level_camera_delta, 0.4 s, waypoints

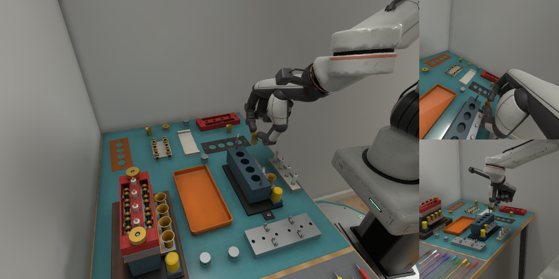R 121 343 486, -20 98 -1, -32 -6 95, 5, tips 24 47 155, 26 82 157, 9 64 89, -14 61 80, -31 59 72. Base. Camera 462, 1 59 81, 100 -1 0

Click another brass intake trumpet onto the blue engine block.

R506549500500501499495t501509496i501492496m500499501r500500500l501500500 B500500500
